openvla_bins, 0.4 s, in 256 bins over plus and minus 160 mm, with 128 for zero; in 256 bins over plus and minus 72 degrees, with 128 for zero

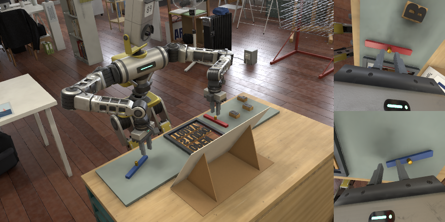R -90 171 1358, 10 86 51, -53 48 -70, 36. L 249 3 1576, 10 85 51, 64 34 -69, 27. Base. Camera 904, -10 -86 -51

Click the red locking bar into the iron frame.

95 146 105 127 124 125 83 128 128 128 128 128 128 62 128 128 128
